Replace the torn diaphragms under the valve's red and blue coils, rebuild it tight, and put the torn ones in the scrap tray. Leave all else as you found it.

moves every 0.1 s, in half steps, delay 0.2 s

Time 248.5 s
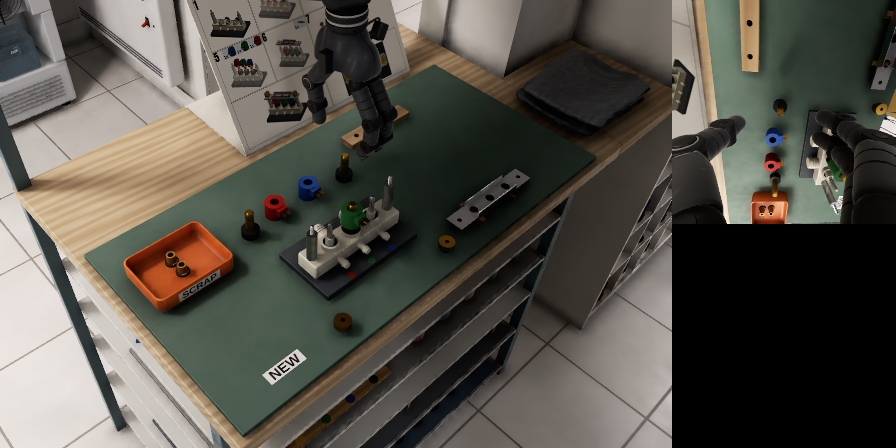C546 R514667460504600496570494429088t500438677i515549678m485549678e617550471

Rt500510500i500488500m500488500
Rt500512500i500488500m500488500
Rt500512500i500495500m500495500
Rt500512500i500495500m500495500
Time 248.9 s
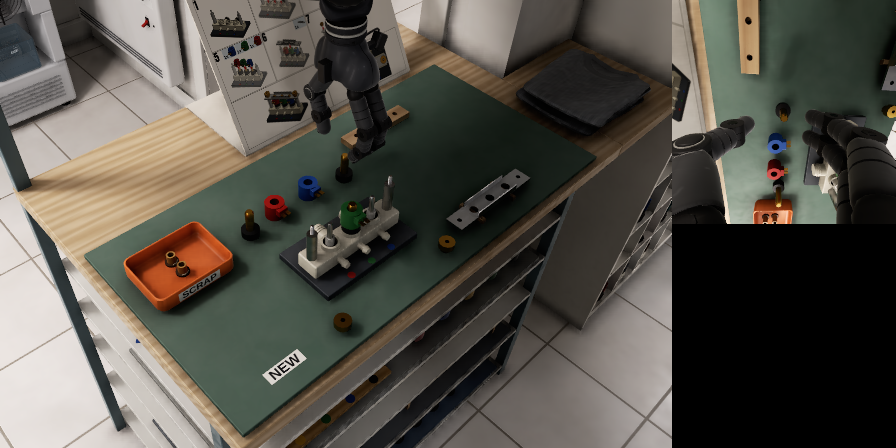C546 R514670461504600496569495428065t500449677i515537678m485536678e617553472

R500498497t500512500i500497500
R500502497t500501500i500499500m500499500
R500512497t500504499i500494499m500494499
R500528497t500505500i500499500m500499500
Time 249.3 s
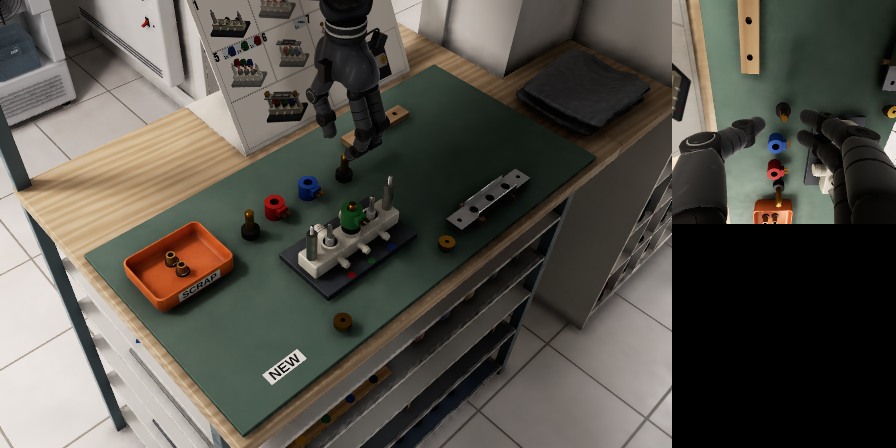C546 R514671461503600496569495428041t500466677i515529678m485528678e617553472

R500548497t500505500
R499558499t500504500e483534505
R500554497t500503499i500497499m500497499
R500542497t500501500i500501500m500501500
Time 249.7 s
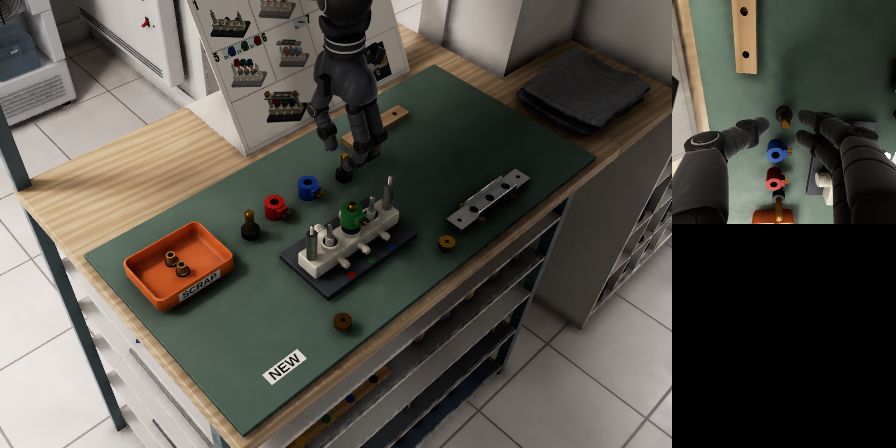C546 R514678461504600496569494428035t500469676i515527678m485527678e616557473

R503528497i500501500
R501514499
R500504497
hold
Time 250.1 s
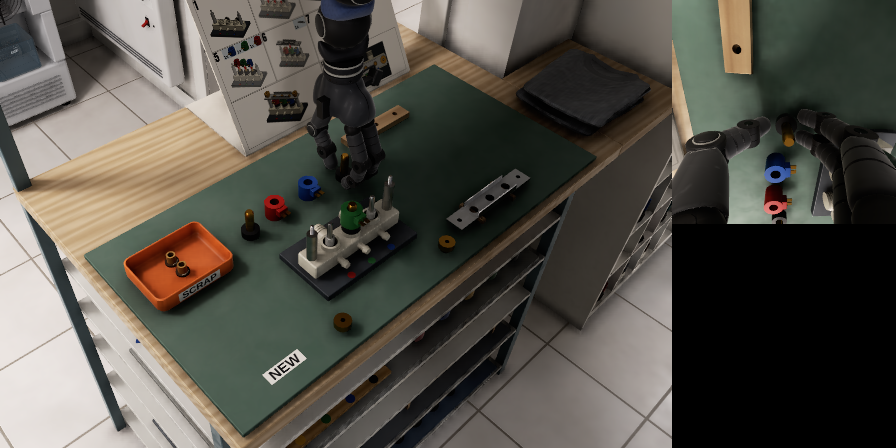C546 R514687461504600496569495428034t500471676i515527678m485527678e614562474

Rt500502500i500498500m500498500
Rt500504500i500496500m500496500
hold
Rt500504500i500496500m500496500
Rt500505500i500496500m500496500
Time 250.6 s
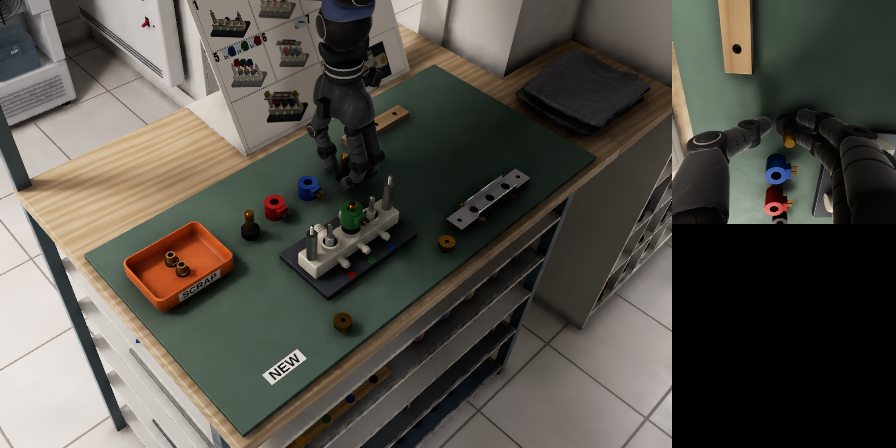C546 R514687461503600496569495428031t500472676i515525678m485525678e614562474

Ri500496500m500496500
Rt500505500i500496500m500496500
Rt500505500i500496501m500496501
Rt500506499i500496500m500496500
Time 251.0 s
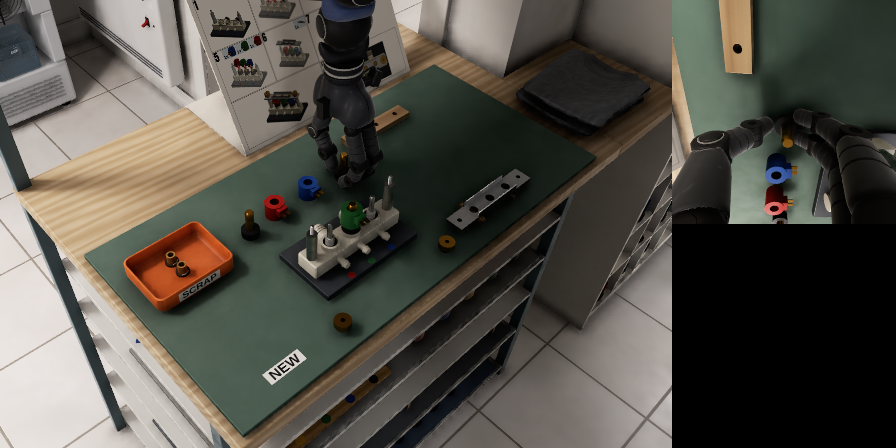C546 R514687461503600496569495428024t500474677i515521678m485521678e614562474

Rt500506499i500495500m500495500
Rt500503499i500498499m500498499
Rt500509497i500494498m500494498
Rt500515494i500490496m500490496
Rt500518493i500489495m500488495
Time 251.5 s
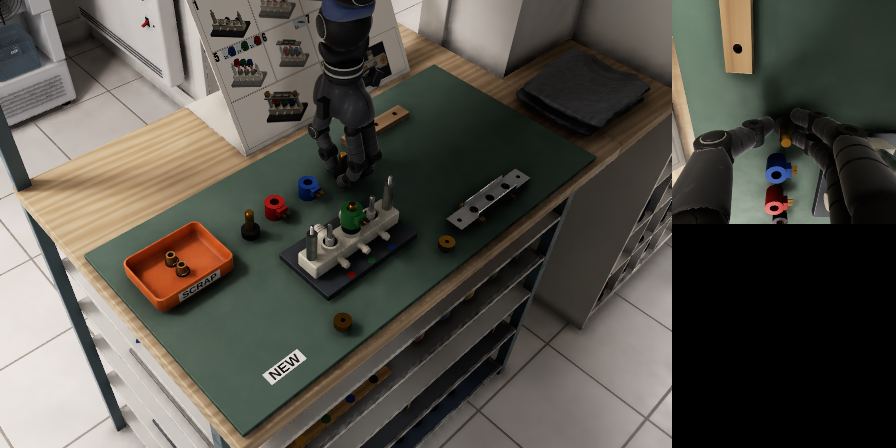C546 R514687461503600496569495428019t500476677i515518678m485518678e614562474

Ri500489496
R502500496t500516494
Rm500489496
hold
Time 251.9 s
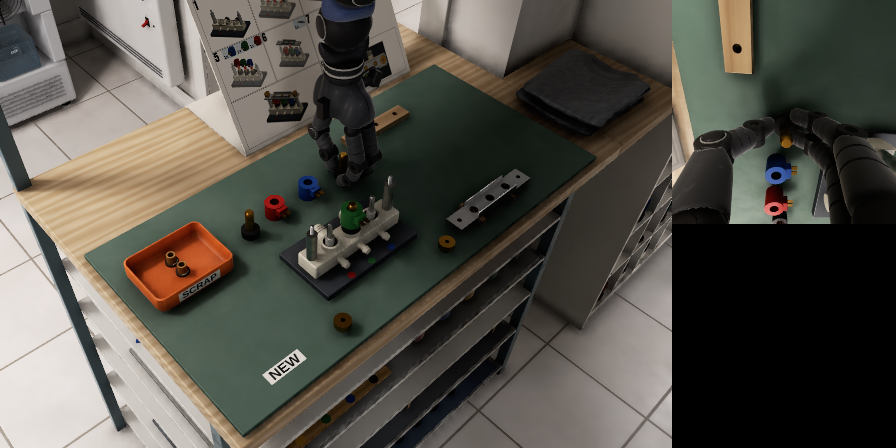C546 R514687461503600496569495428016t500478676i515517678m485517678e614562474

hold
R502496496
R502490496
R502470496
R500448494
R502418490
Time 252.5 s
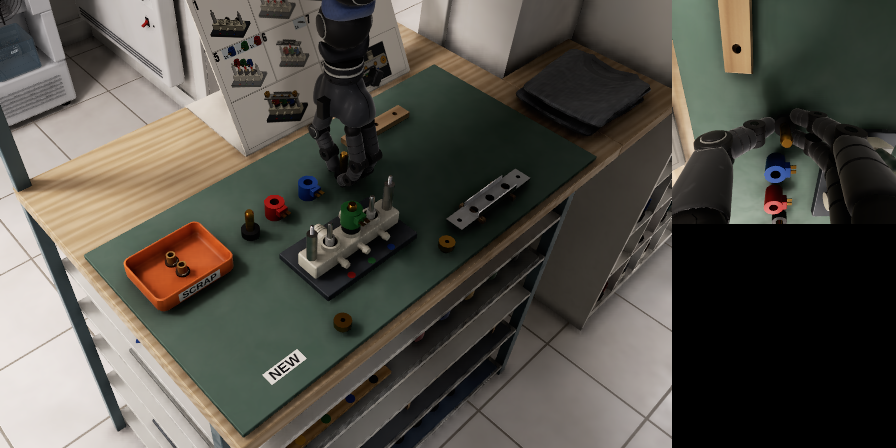C546 R514686461503600496569495428016t500478676i515517678m485517678e614562474

R505398482e510446485
R508390465e512434478
R512396448e510418466
R518426426e507434469
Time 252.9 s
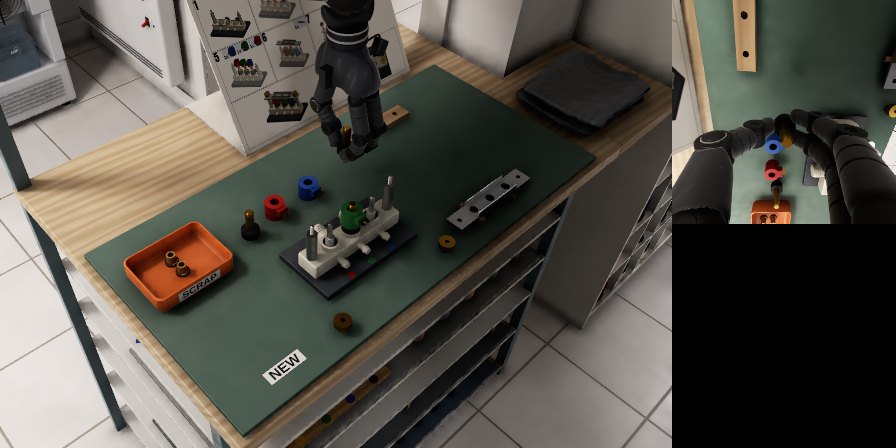C546 R515672459503600496569495428016t500478676i515517678m485517678e617553472

R523452405499500499500e505460482
R527482395497500497500e499488493
R524498397e494500497
R520512419
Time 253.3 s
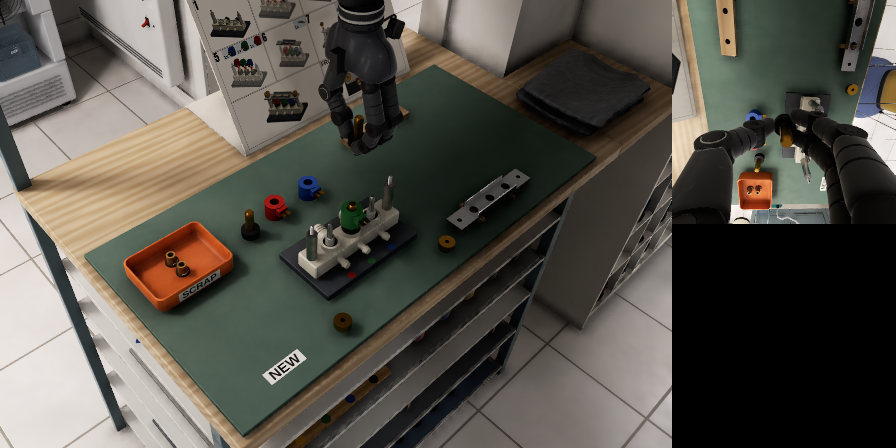C546 R519655442503600496569495428016t500478676i515517678m485517678e620539467

R513516447
R505512473
R503504489
hold
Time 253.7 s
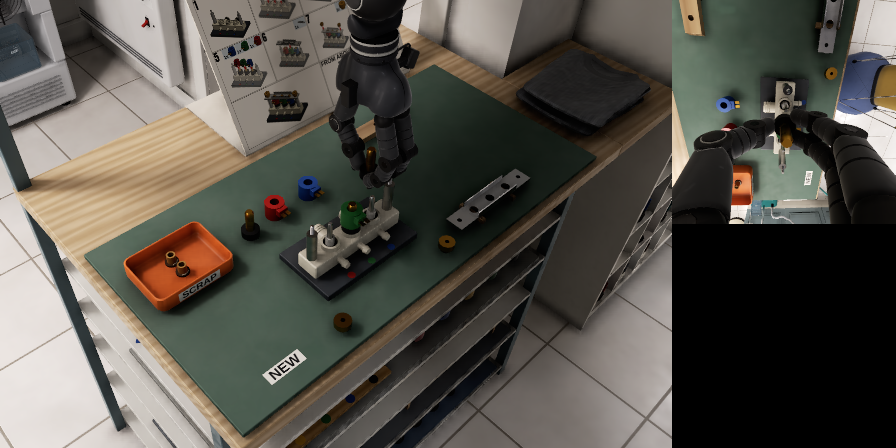C546 R523658428504600496569494428016t500478676i515517678m485517678e619539466

hold
R506502500
R510510505499500501500
R508528503
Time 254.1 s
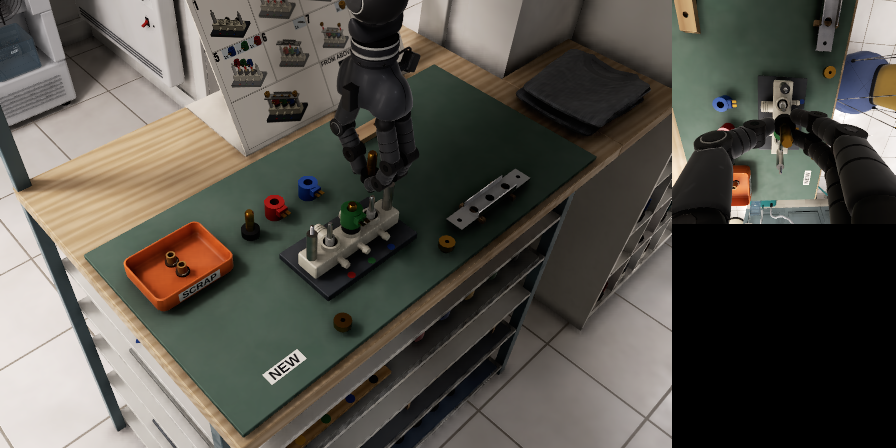C546 R523658427504600495569494428016t500478676i515517678m485517678e619540467

R503544500
R500546497
R500536497e489522505
R500524497
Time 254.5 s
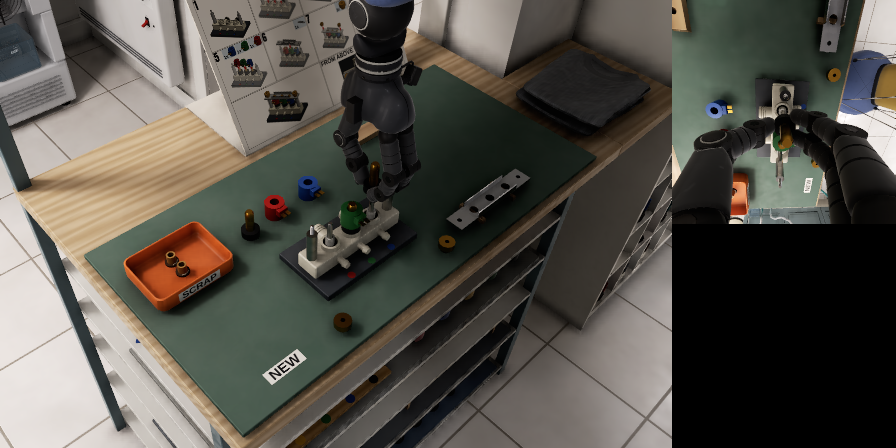C546 R524665428504600494569493428016t500478676i515517678m485517678e620544469

R502516496
hold
hold
R500498497
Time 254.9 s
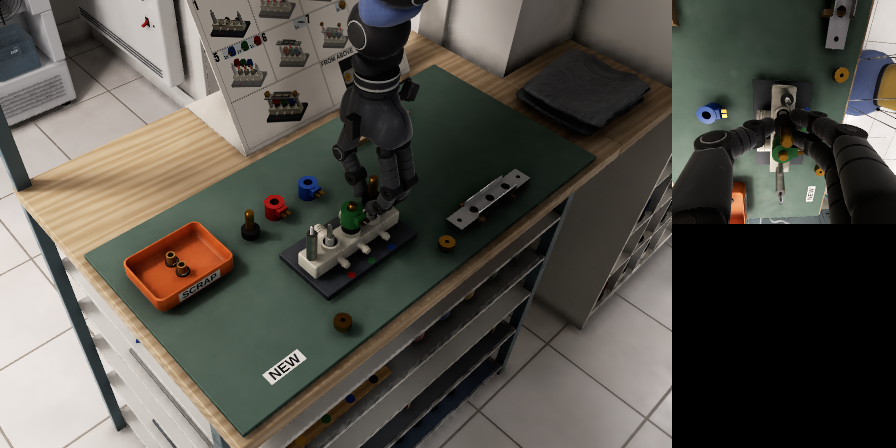C546 R524671428504600494569493428016t500478676i515517678m485517678e618547470

hold
R500500497
R500504497
R500510497
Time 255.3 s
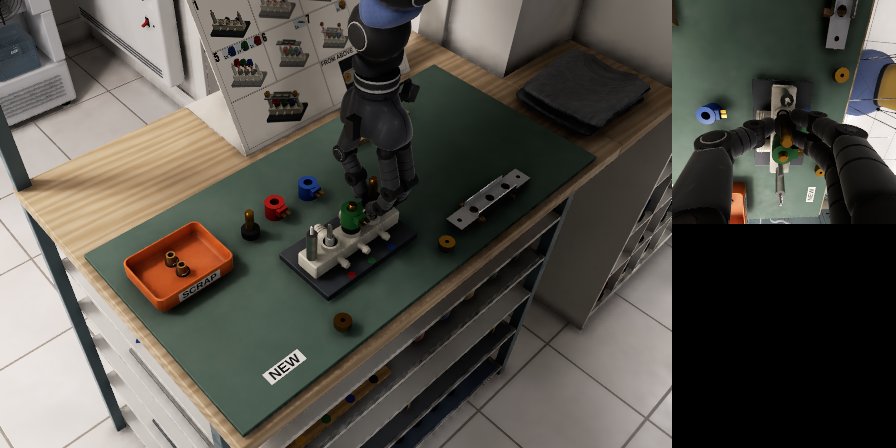C546 R524671428503600494569494428016t500478676i515517678m485517678e618547470

R501514499
R501514499
R500508497
hold
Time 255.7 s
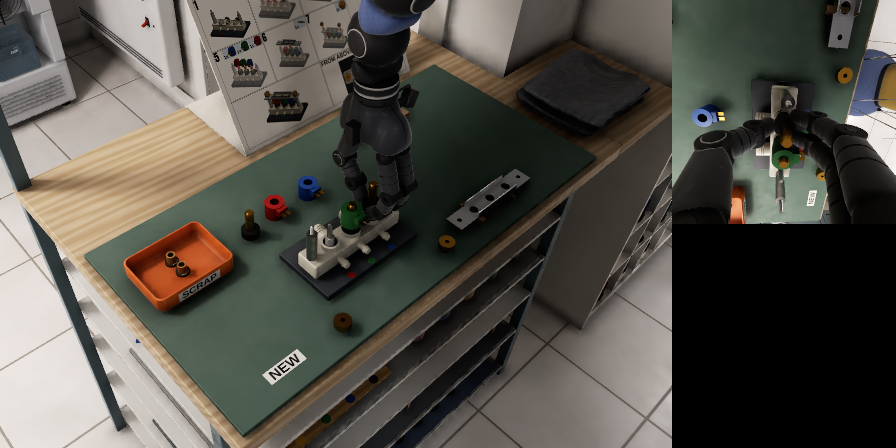C546 R525673428504600494569493428016t500478676i515517678m485517678e617549470

hold
hold
Ri500488496
R500498497
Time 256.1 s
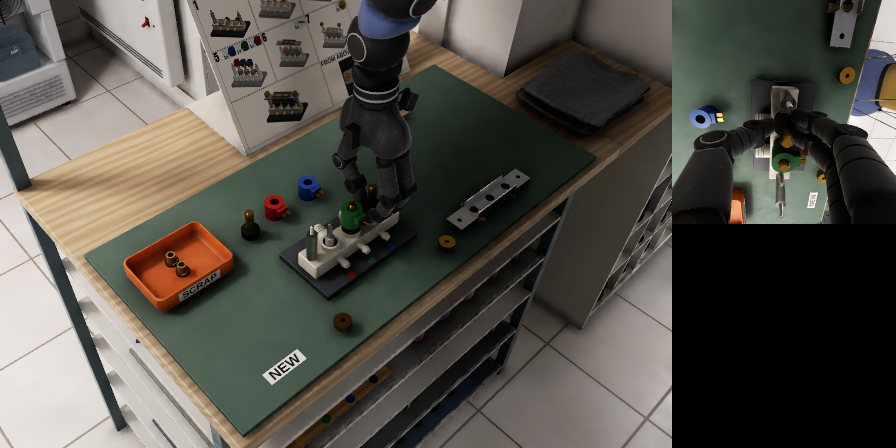C546 R524674428503600494569494428016t500478676i515517678m485517678e617549471

R500506497
R500514497
R501512499
hold
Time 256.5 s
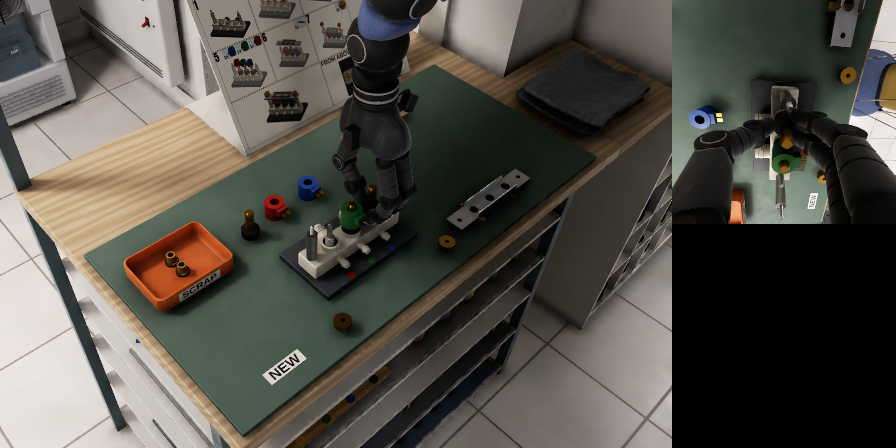C546 R524675428503600494569494428016t500478676i515517678m485517678e617550471

hold
hold
Rt500514495
Rt500507498i500494498m500495498
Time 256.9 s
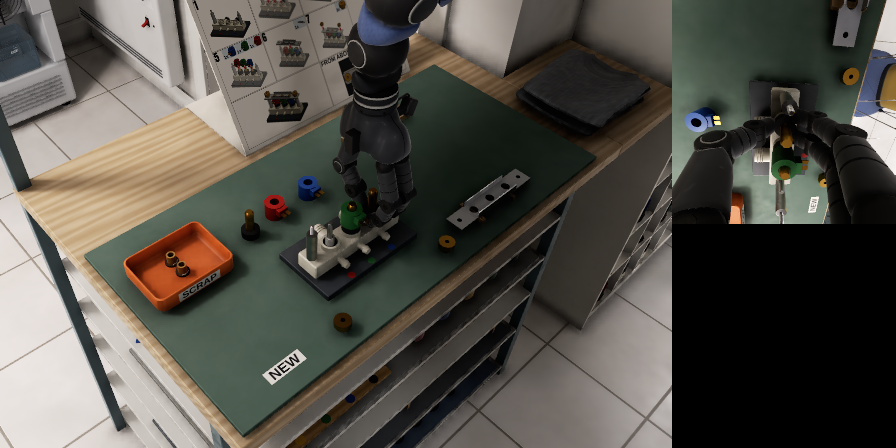C546 R525677428504600494569493428016t500478676i515517678m485517678e617551471

R500494497t500499500i500501500m500501500
Rt500499500i500502500m500502500
Rt500498500i500503500m500503500
Rt500497500i500504500m500503500
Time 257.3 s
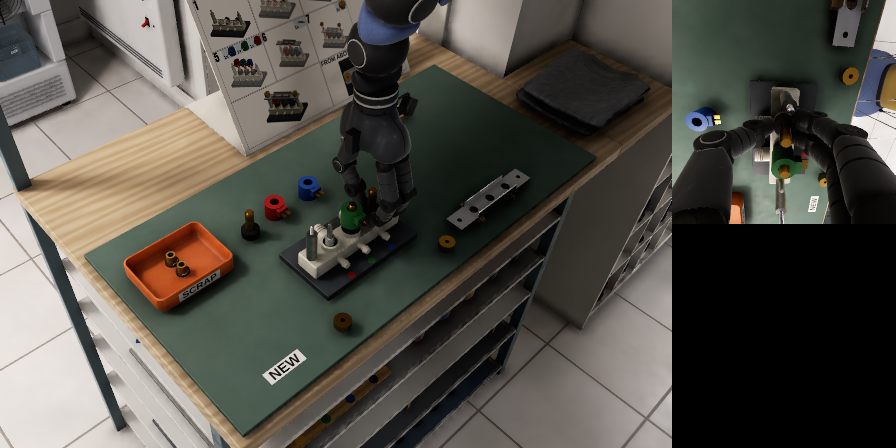C546 R525676428503600494569494428019t500477677i515518678m485518678e617551471

Rt500493500i500509500m500509500
Rt500494500i500507500m500507500
Rt500498500
R500492497
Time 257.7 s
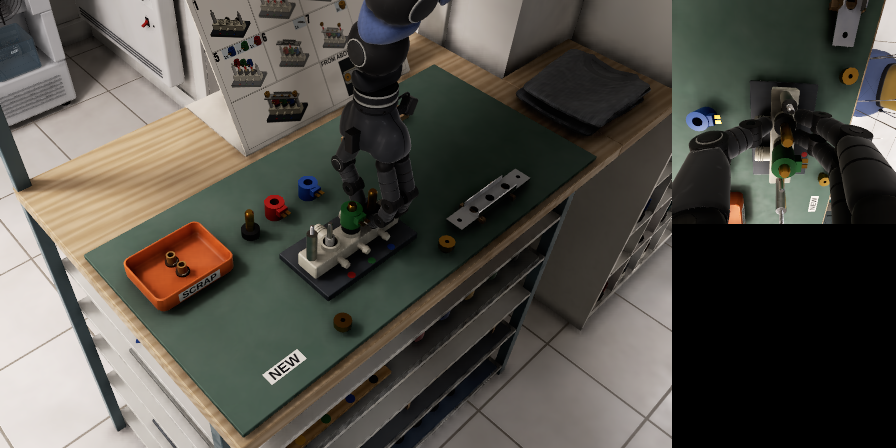C546 R525676428503600494569494428030t500472677i515525678m485524678e617551471

R500478497
R500460497
R502446496e507470490
R502438496e510464488
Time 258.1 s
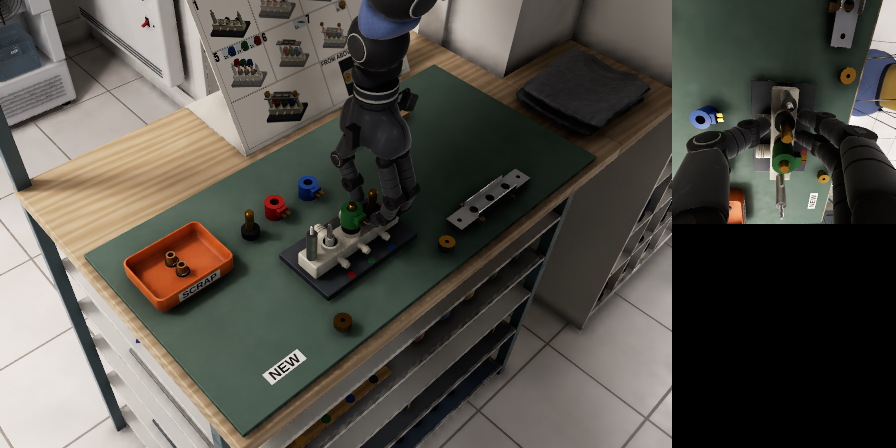C546 R524674428503600494569494428034t500471677i515527678m485527678e617550471

R499438496
R492448497
R473460498
R449474496
